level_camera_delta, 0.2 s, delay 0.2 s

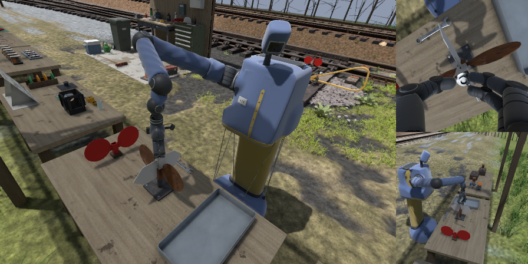R -157 685 804, 0 100 0, 26 0 -97, 22, tips 0 -23 158, 15 21 160, -15 22 160. Base. Camera 945, 4 56 83, 100 -6 0

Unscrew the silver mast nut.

R502501501500587500499t500501500i500500500m500500500 B500500500
